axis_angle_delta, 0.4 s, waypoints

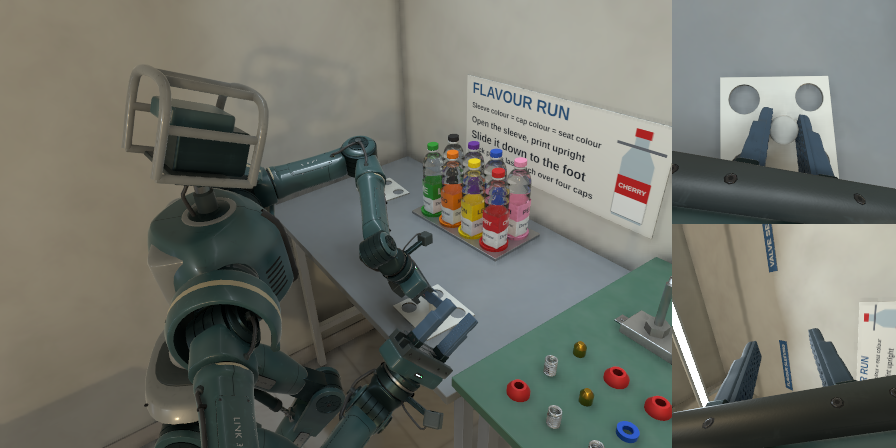R 411 -275 256, 75 17 63, 62 14 -77, 50. L 455 7 41, 57 8 -82, 12 -99 -1, 25. Base. Camera 224 -805 788, 4 85 -53, 98 -12 -13

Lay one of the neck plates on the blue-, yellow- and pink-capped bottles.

left position: 0.1 0.2 1.8; gripper: 0.0
base: 0.0 0.0 0.0
